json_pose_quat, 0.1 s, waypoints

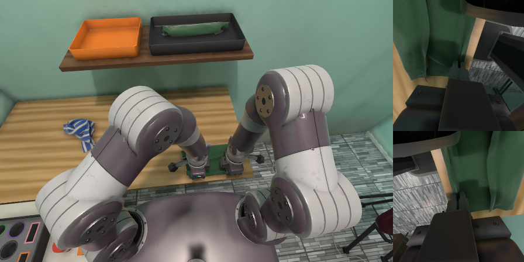R 258 -169 774, 1 0 -100, 100 0 1, 8. L 257 -33 775, 0 0 -100, -100 -1 0, 5. Base. Head -6 56. Camera 11 -7 1460, 55 -5 -83, -10 -100 0
{"right": {"position": [0.258, -0.169, 0.774], "rotation": [0.003, 0.706, 0.708, 0.003], "gripper": 0.008}, "left": {"position": [0.257, -0.033, 0.775], "rotation": [0.001, -0.710, 0.705, 0.002], "gripper": 0.005}, "base": [0.000, 0.000, 0.000], "head": [-0.099, 0.980]}

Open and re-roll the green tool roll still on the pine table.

{"right": {"position": [0.257, -0.170, 0.772], "rotation": [0.004, 0.708, 0.706, 0.002], "gripper": 0.005}, "left": {"position": [0.256, -0.033, 0.773], "rotation": [0.003, -0.706, 0.708, 0.003], "gripper": 0.007}, "head": [-0.082, 0.975]}
